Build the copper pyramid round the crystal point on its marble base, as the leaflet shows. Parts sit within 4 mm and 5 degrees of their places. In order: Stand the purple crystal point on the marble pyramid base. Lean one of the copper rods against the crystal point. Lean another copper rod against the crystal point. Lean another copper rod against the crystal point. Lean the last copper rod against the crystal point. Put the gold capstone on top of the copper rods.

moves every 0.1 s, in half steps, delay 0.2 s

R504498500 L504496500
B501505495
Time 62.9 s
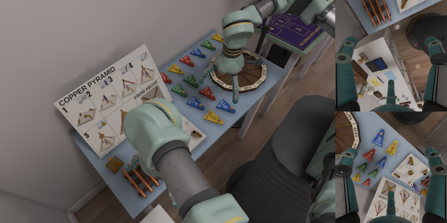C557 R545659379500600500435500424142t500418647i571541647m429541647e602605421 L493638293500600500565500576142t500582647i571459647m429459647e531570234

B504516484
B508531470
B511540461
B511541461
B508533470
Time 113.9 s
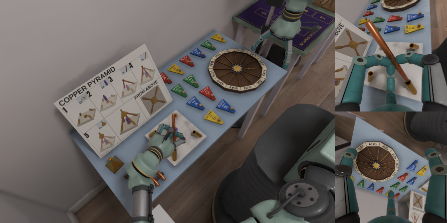C557 R599658417500600500426500433142t500418647i571541647m429541647e668609428 L496692348537552577593480469006t500518633i506496632m494496632e487650234

L503506492
L503508490
L501508490
L501508490
L501508492
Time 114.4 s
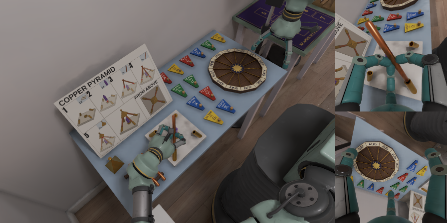C557 R599658417500600500426500433142t500418647i571541647m429541647e668609428 L497694347537552577593480469006t500518633i506496632m494496632e487651233

L501510490
L501510490
L501508490
L503508490
L503508490
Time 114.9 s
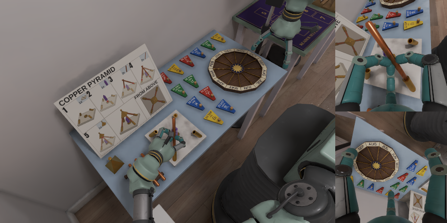C557 R599658417500600500426500433142t500418647i571541647m429541647e668609428 L496696345537552577593481469006t500518633i506496632m494496632e488651232

L503508490
L501508490
L501508490
L501508490
L503508492
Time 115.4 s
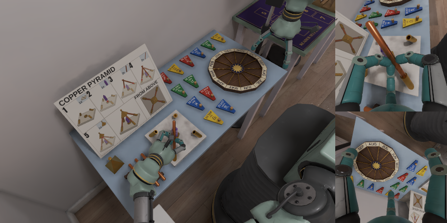C557 R599658417500600500426500433142t500418647i571541647m429541647e668609428 L496698343537552577593480469006t500518633i506496632m494496632e489651231

L503508492
hold
hold
L502500498
hold
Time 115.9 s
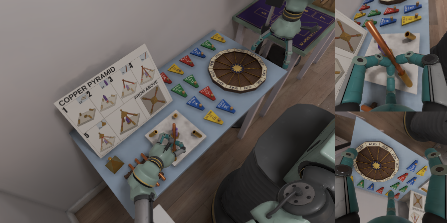C557 R599658417500600500426500433142t500418647i571541647m429541647e668609428 L496700342537552577593480469006t500518633i506496632m494496632e489652230

hold
Lt500495497i496503496m504504496
Lt500501499i505498499m495498499
Lt500507500i514493501m485493501
Lt500510501i517491501m482491501
Lt500509501i515492501m484492501
Lt500504500m492495500
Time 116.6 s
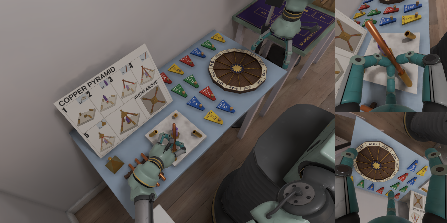C557 R599658417500600500426500433142t500418647i571541647m429541647e668609428 L496701342537552577593480469020t500522633i514492632m487492632e489652230

Li503498500m497498500
hold
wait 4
L500496496
L497492492
L493484483
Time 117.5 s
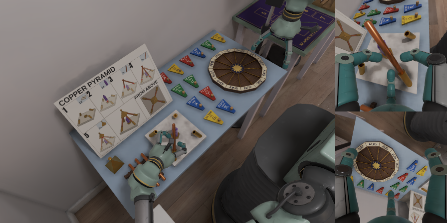C557 R599658417500600500426500433142t500418647i571541647m429541647e668609428 L496701342537552577593480469041t500528633i524486632m476486632e489652230

L490474475
L487464467
L485456461
L485454463
L487456469
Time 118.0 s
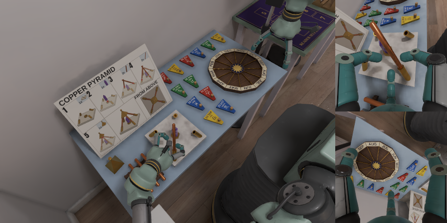C557 R599658417500600500426500433142t500418647i571541647m429541647e668609428 L494696337537552577593480469041t500528633i524486632m476486632e490648226

L492466477
L497478488
hold
hold
hold
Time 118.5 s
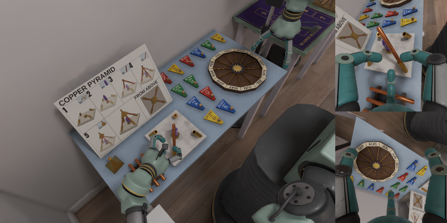C557 R599658417500600500426500433142t500418647i571541647m429541647e668609428 L492690333537552577593481469041t500528633i524486632m476486632e491643222

Li500500501
Lt500506505i505497506m495497506
Lt500517511i520489514m480489514
Lt500536515i531482515m468482515
Lt500545508i536479508m464479508
Lt500534502
Lt500519498i517490498m483490498
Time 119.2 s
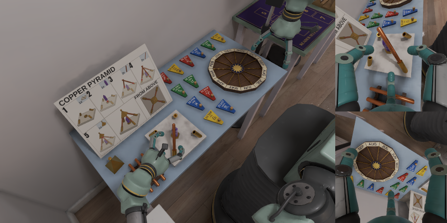C557 R599658417500600500426500433142t500418647i571541647m429541647e668609428 L492690333537552577593480469109t500563649i554469649m446469649e491643222

hold
hold
hold
L500488498494500503500t500494500i496502500m504502500
L496480496488500505500t500487500i490506500m511506500
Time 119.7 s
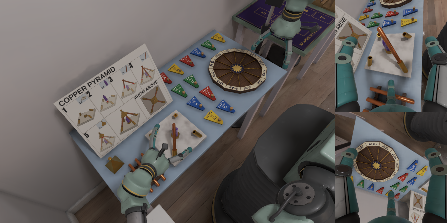C557 R599658417500600500426500433142t500418647i571541647m429541647e668609428 L492690333537552577593480469142t500582647i571459647m429459647e491643222

L491474491479502510500i490506500
L485476487473502514500t500491499i491506499m509505499
L476480480466500517500t500494500i491506500m509506500
L468486475462498519500t500495500i490506500m510506500
L464492471460492519500t500495500i489506500m510506500
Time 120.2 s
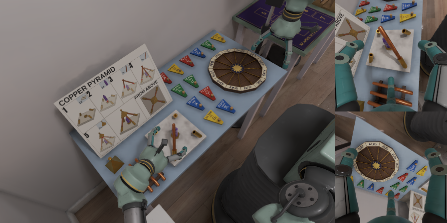C557 R599658417500600500426500433142t500418647i571541647m429541647e668609428 L489687331534565568594483470116t500567647i557467647m443467647e490641223

L464498471460484517500t500494500i490506500m510506500
L464502471461476515500t500493500i490506500m510506500
L464504471463470513500t500492500i490506500m510506500
L466506473463468511500t500491500i490506500m510506500
L466510473465466511500t500491500i490506500m510506500
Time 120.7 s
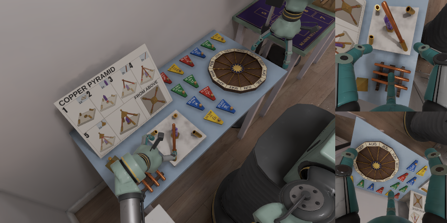C557 R599658417500600500426500433142t500418647i571541647m429541647e668609428 L481687325519584551598487485087t500557647i542476647m458476647e488638226

L468510475465466509500t500491500i489506500m511506500
L468512475467464507500t500489500i491505500m510505500
L468516475467464505500t500488500i495502500m505503500
L470518475468462503500t500488500i497502500m503502500
L470520475468462501500t500499499i497502499m503502499
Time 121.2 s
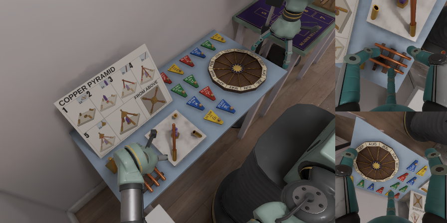C557 R599658417500600500426500433142t500418647i571541647m429541647e668609428 L474690319504595532599492512055t500541647i528484647m472484647e486638231

L470522477468462499500t500494498i490506497m510506497
L472524477470462497500t500498500i498501500m502501500
L472526479472462496500t500490498i492504497m508504497
L474530480474460496500t500499501i505497501m495497501
L475534482476462494500t500499501
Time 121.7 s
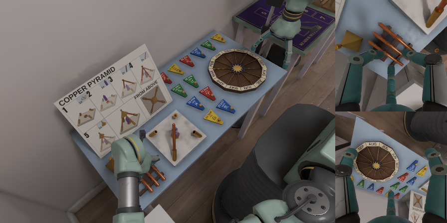C557 R599658417500600500426500433142t500418647i571541647m429541647e668609428 L467696314499599511592497539040t500532646i522487645m478487645e483639238

L481538484484464497500m494497502
L487538489490466497500
L495528492496454500500
L498514496500434500500
L502504498500410500500
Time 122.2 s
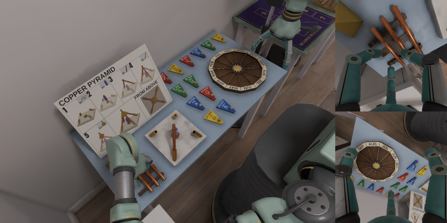C557 R599658417500600500426500433142t500418647i571541647m429541647e668609428 L463703311501600500578500562046t500531647i527485646m473485647e482642243

L502498500500392500500
L502498500500380500500
L502496500500376502500
L502498498500374502500
L502496498500374502500
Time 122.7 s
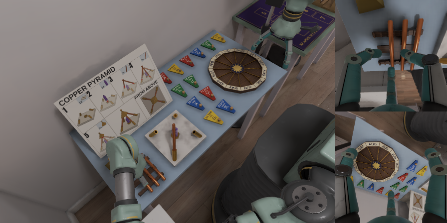C557 R599658417500600500426500433142t500418647i571541647m429541647e668609428 L463704311501600500517500598046t500531647i527485646m473485647e483645243

L502498498500374500500
L502496498500374500500
L502498500500376500500
L502498500500376500500
L502498500500376500500
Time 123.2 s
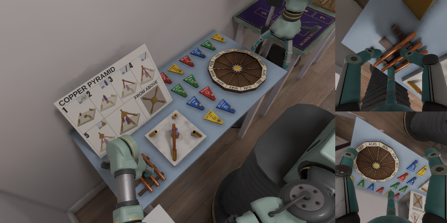C557 R599658417500600500426500433142t500418647i571541647m429541647e668609428 L463704310500600500435500576046t500531647i527485646m473485647e483648243

L502496498500374500500
L502496498500374500500
L502496498500374500500
L502498500500374500500
L502498498500378500500
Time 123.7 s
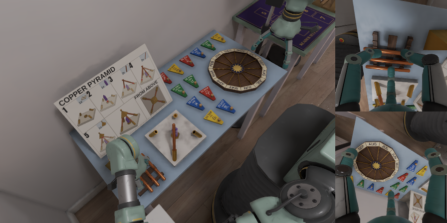C557 R599658417500600500426500433142t500418647i571541647m429541647e668609428 L463704311500600501400500499046t500531647i527485646m473485647e484652243

L502498500500394500500e501512508
L502498498500416500500
L502498500500448500500
hold
hold
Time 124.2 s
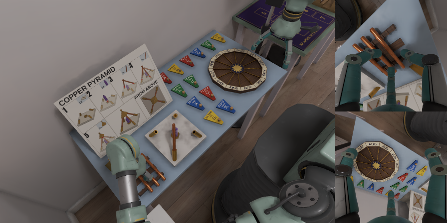C557 R599658417500600500426500433142t500418647i571541647m429541647e668609428 L463704310500600501424500435046t500531647i527485646m473485647e485655244

hold
hold
L502510498
L502524500498500500500
L502540500
L502546502
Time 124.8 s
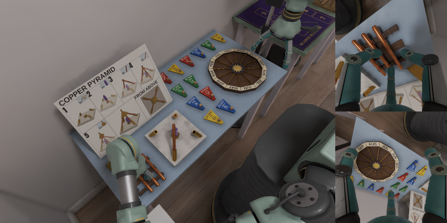C557 R599658417500600500426500433142t500418647i571541647m429541647e668609428 L463706311500600500427500432046t500531647i527485646m473485647e485656244

L502542500
L502532500
L502518498
hold
hold
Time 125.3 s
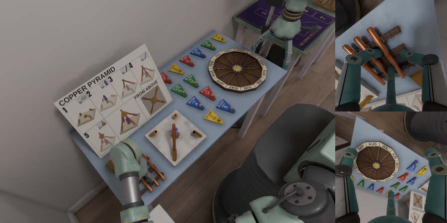C557 R599658417500600500426500433142t500418647i571541647m429541647e668609428 L463714311500600499427500432046t500531647i527485646m473485647e486660245

hold
Lt500492501i495503501m506503500
hold
Lt500489499i494503501m506504500
Lt500487497i495503500m506504500
Lt500487496i493504499m506505500
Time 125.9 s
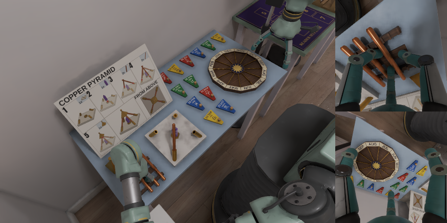C557 R599658417500600500426500433142t500418647i571541647m429541647e668609428 L463714311500600500427500432034t500523647i523486647m478487647e486660245

Lt500487496i492506498m506505499
Lt500488496i493506497m505506498
Lt500489496i496506497m503505497
Lt500489496i500505498m500504498
Lt500488495i503506498m497504498
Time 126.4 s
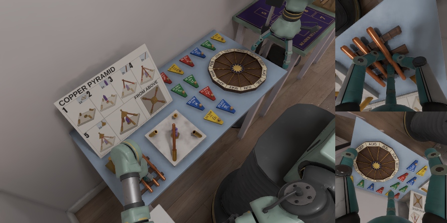C557 R599658417500600500426500433142t500418647i571541647m429541647e668609428 L463714311500600500427500432020t500511645i517488647m482488647e486660244

Li505506498m496505498
hold
hold
hold
L504480502
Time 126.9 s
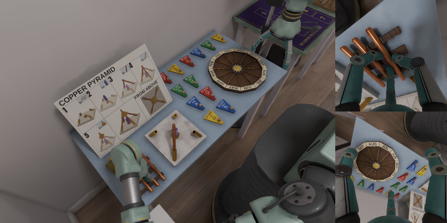C557 R599658417500600500426500433142t500418647i571541647m429541647e668609428 L463714311500600500427500432023t500509645i520487646m480486646e486660244

L504460504
L507434513500498496500
L510420523499492490500e477454532
L517414538496484480500
L520416550494476471500
